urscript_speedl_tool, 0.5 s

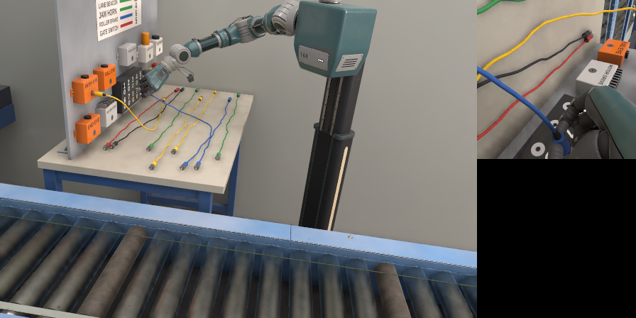R -345 537 1663, -74 64 22, -8 24 -97, 1, tips 17 35 105, 18 58 108, 6 45 62, -10 44 55, -22 42 50. Base. Camera 1486, 4 43 90, 100 -9 0

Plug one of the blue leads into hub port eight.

speedl(in_tool([0.010, 0.003, 0.010, 0.00, 0.09, -0.01]), a=5)
rq_move(255)
set_thumb([0.000, 0.000, 0.000])
set_index([0.000, 0.000, 0.000])
set_middle([0.000, 0.000, 0.000])
set_ring([0.000, 0.000, 0.000])
set_little([0.000, 0.000, 0.000])
set_base([0.000, 0.000, 0.000])
